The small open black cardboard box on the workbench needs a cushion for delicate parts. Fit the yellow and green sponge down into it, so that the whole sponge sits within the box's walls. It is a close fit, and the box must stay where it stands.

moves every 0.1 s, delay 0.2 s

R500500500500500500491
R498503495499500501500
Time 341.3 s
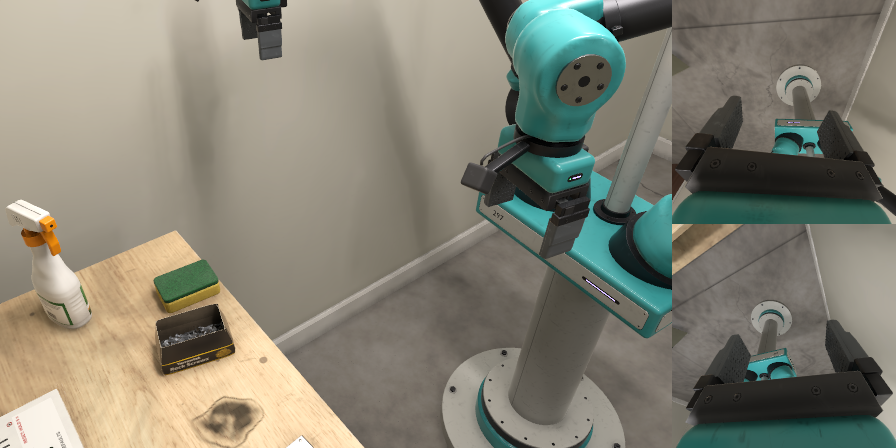C539 R467596496500600501459500591094 L556606381500600501459499591094

R495507488499499502492
R491515477498499504500
R486522466497498505500
R484527461496498506500
R484529460496498507500
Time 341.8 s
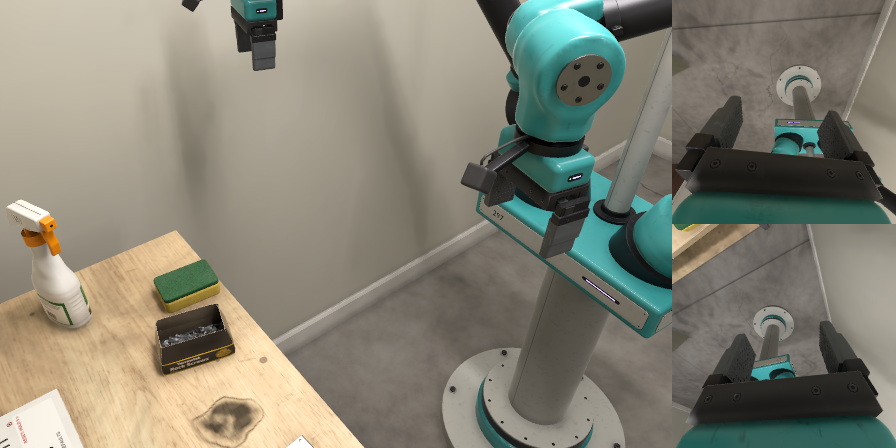C539 R464601489496600498458500591080 L556606381500600501459499591094

R484530461496498508500
R484532461495498507500
R485532462495498507500
R485532462496497508500
R485532463496497508500
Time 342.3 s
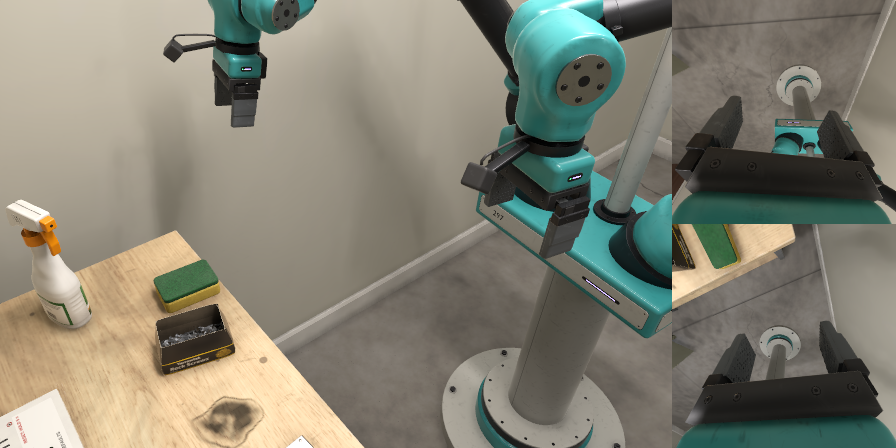C539 R455617467484598490454502589080 L556606381500600501459500591094

R484534463496498508500
R485534464496498507500
R485534463496498507500
R485535463496498508500
R485535463496498508500
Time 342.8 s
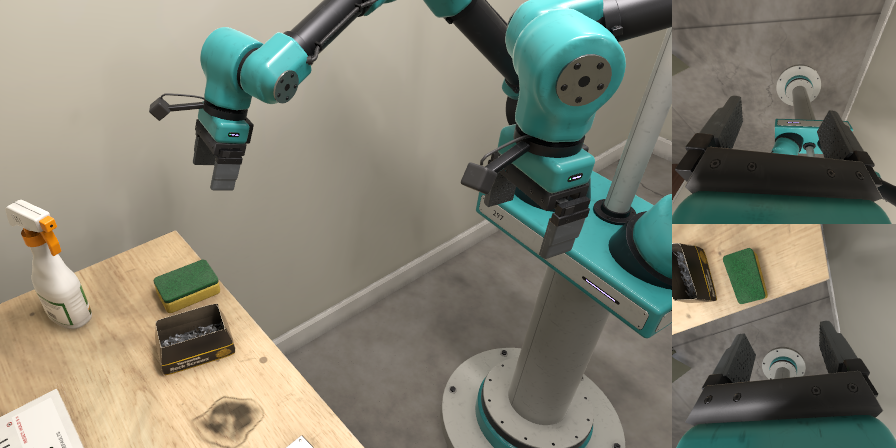C539 R447635447472594482450501587080 L556606381500600501459500591094

R486532466496498507500
R486531467496498507500
R488526472497499506500
R490521476498499504500
R493514483
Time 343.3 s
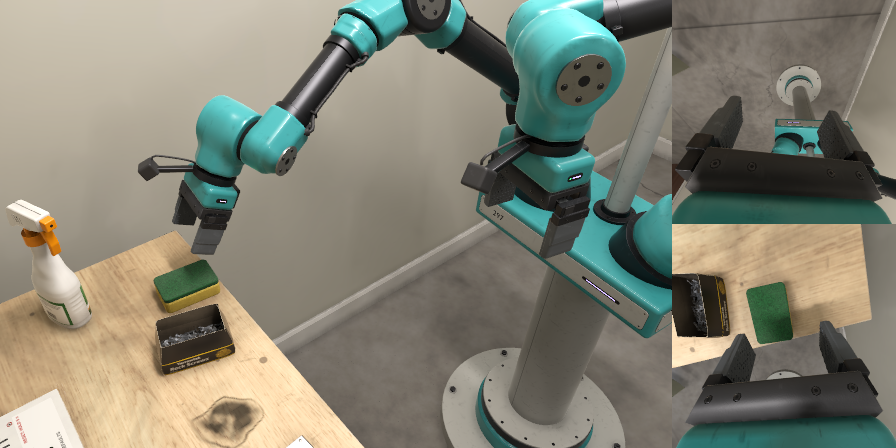C539 R440653428461588475447501585080 L556606381500600501459499591094

R496509490499500502500
R498504495
R499502498500500500500
hold
hold
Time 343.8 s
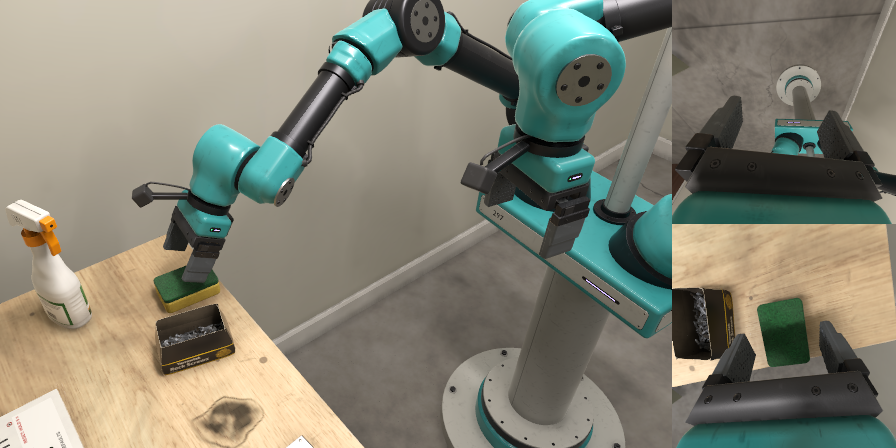C539 R437659422458587473446500584080 L556606381500600501459499591094

R500500500
R498503499
R497507497
R496512496500499500500
R496516496
R497517498
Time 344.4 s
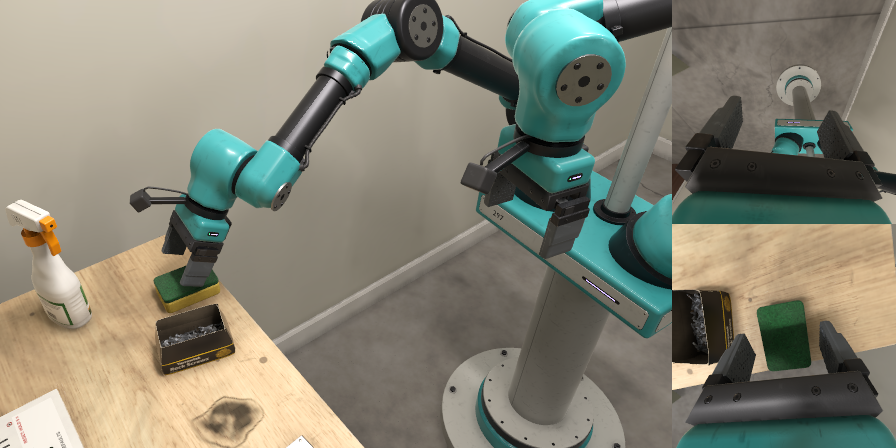C539 R436661421458587473446500584080 L556606381500600501459499591094

R498515499
R499512500
R500508500
hold
R500501500
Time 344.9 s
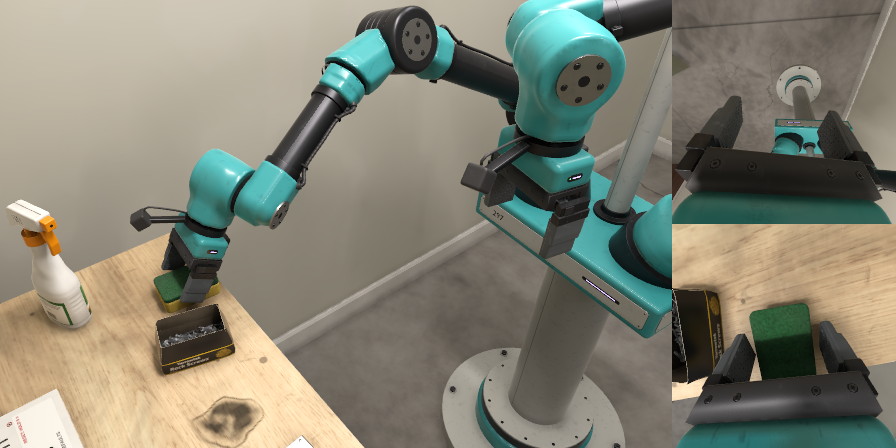C539 R435669420458587473446500584080 L556606381500600501459499591094

R500500500500500500460
R500500500500500500460
R500500500500500500460
R500500500500500500460
R500500500500500500490
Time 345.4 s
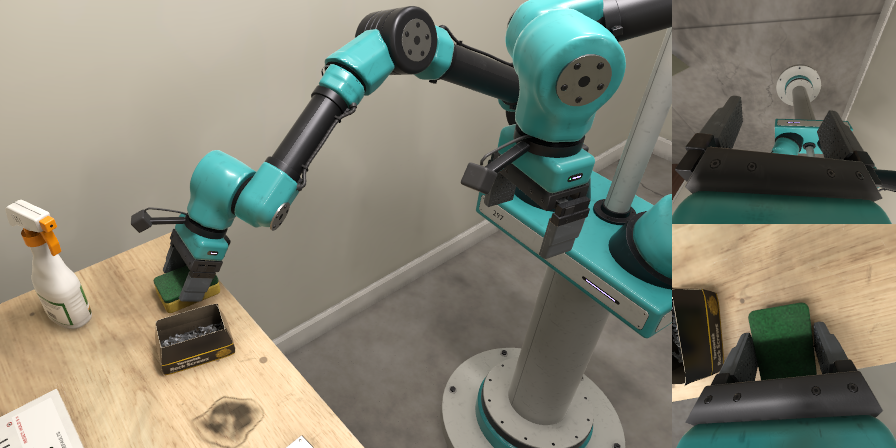C539 R435669420458587473446500584064 L556606381500600501459499591094

R500501500500500500490
R500501500500500500490
R500501500500500500490
R500501500500500500490
R500502500500500500490
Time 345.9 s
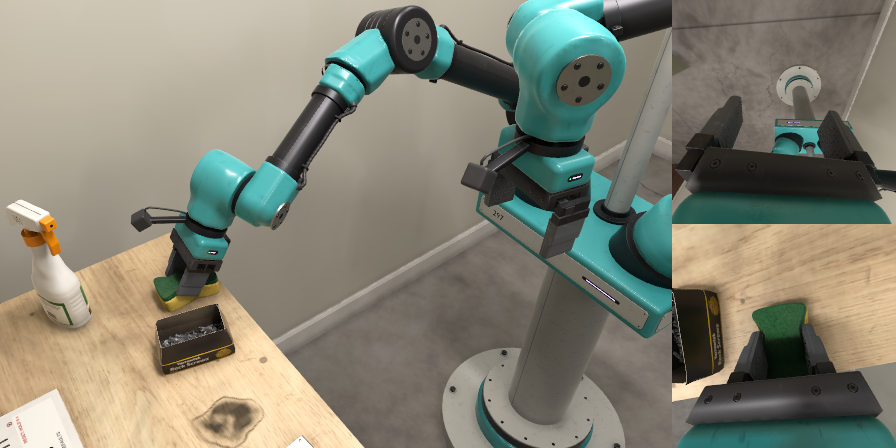C539 R435669420458587473446500584044 L556606381500600501459499591094

R500502500500500500490
R500502500500500500490
R500502500500500500490
hold
hold
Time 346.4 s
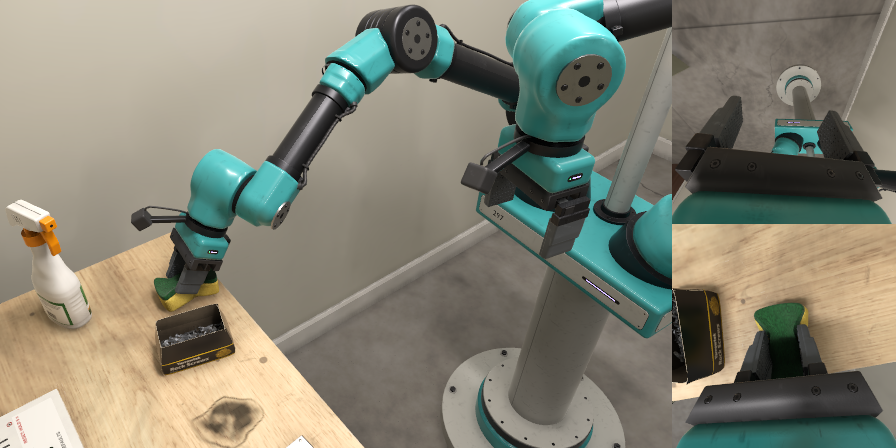C539 R435669420458586472446500584030 L556606381500600501459499591094

hold
R501495498500500500492
R502486495500501500500
R505473489500503502500
R507464483499505503500
R511464476498506504500
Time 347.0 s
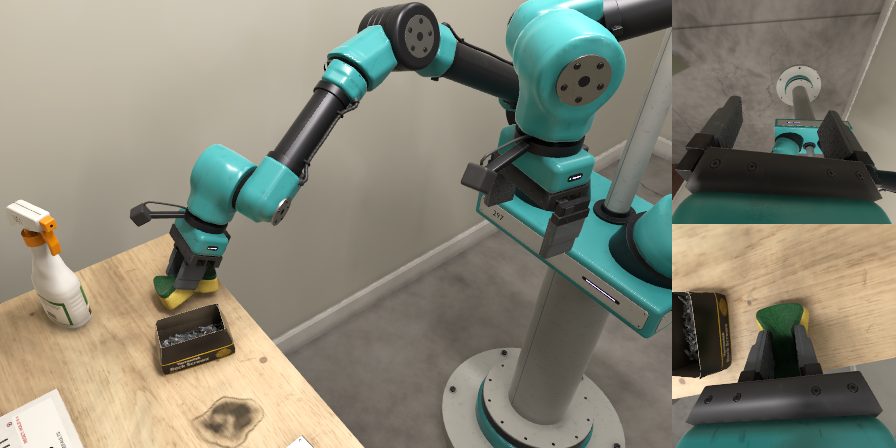C539 R436664418457586473447500585028 L556606381500600501459499591094

R513469470497506505500
R516476465497506505500
R516483463497506505500
R515492466498505505500
R513499471498504504500
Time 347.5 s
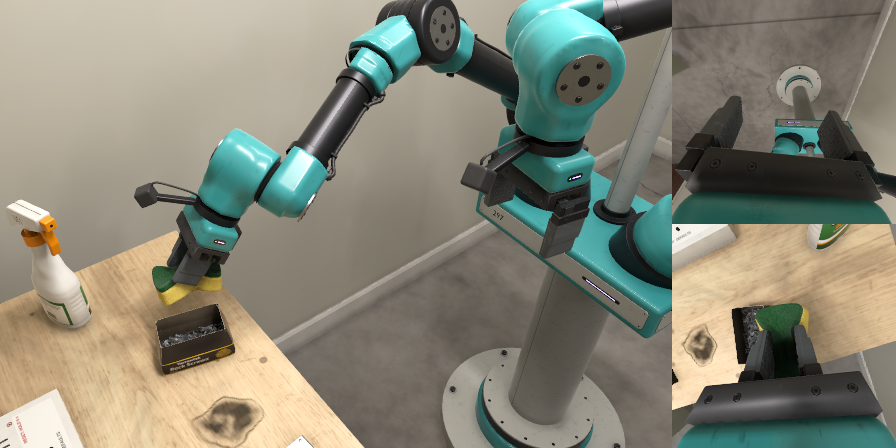C539 R443648403447581475456500590027 L556606381500600501459499591094

R509503480
R505503489499501501500
R502502495
hold
hold
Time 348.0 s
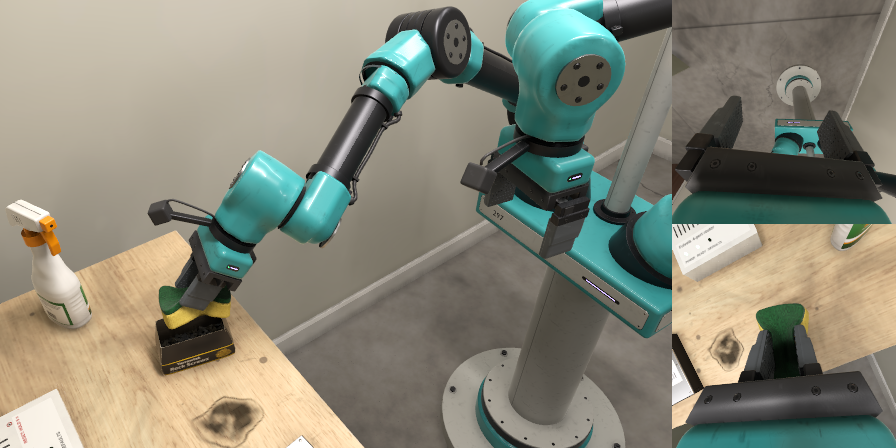C539 R448648392442578476461500592027 L556606381500600501459499591094

hold
R497503499499500502500
R493508498499500504500
R490513497498500506500
R490516496497500506500
R494517498498500504500
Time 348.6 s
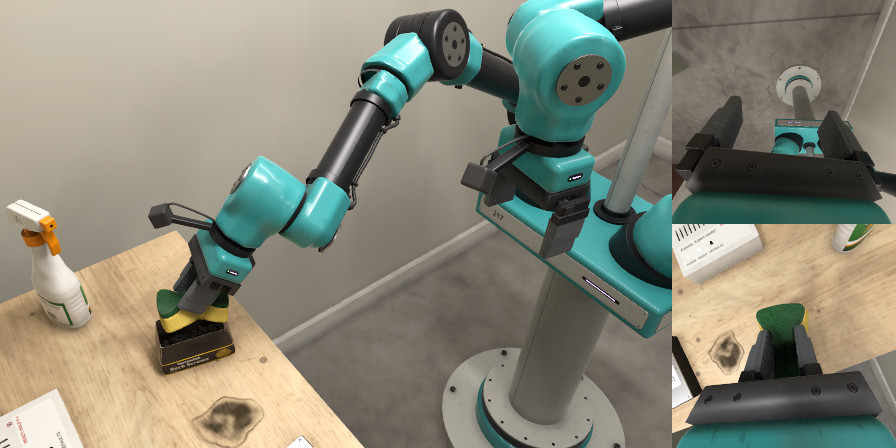C539 R447649391440576475461500592027 L556606381500600501459499591094

R499516499
R501513500501500497500
R501513501503500493500
R502511502505500489500
R502511502506501486500
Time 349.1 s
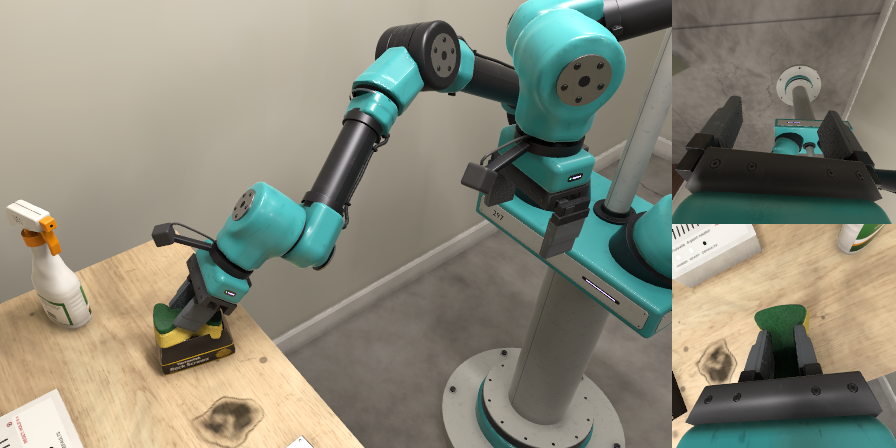C539 R444657390436572473461500592027 L556606381500600501459499591094

R502512501507501483500
R502512500507500483500
R502510500505499486500
R503509500503499489500
hold
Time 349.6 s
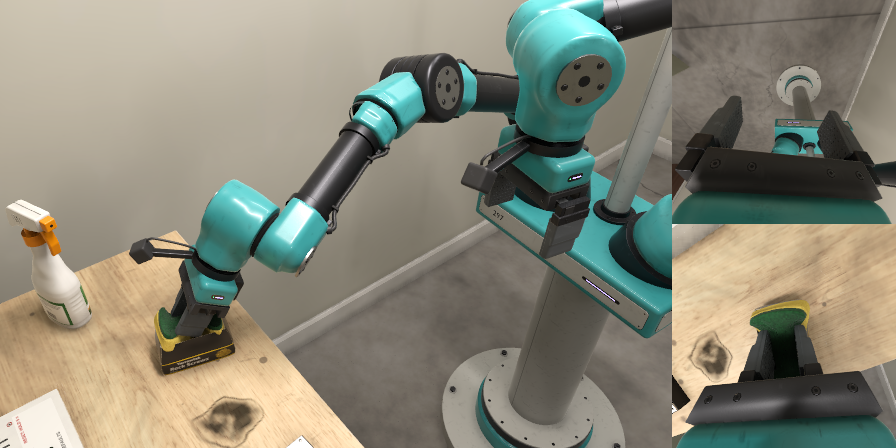C539 R445661391455587482462500593028 L556606381500600501459499591094

R501503500501500497500
hold
R501502500
hold
hold
